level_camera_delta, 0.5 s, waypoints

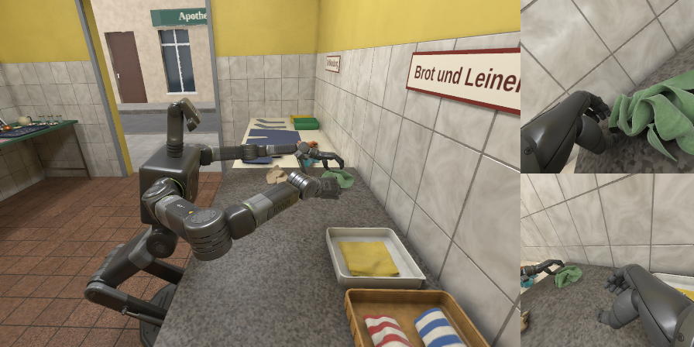R 214 443 838, 2 64 77, 99 -11 7, 42, tips 15 19 124, 21 75 125, 4 75 125, -13 76 121, -27 78 109. L 406 576 1298, 51 84 -15, -81 54 23, 35, tips 15 -21 124, 21 -71 125, 4 -72 125, -12 -72 122, -28 -73 109. Base. Camera 604, -1 41 91, 100 3 0

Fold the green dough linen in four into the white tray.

R500500500t500500500i500500500m500500500r500500500l500500500 L504503499500500500486t500492500i500508500m500508500r500512500l501510500 B500500500
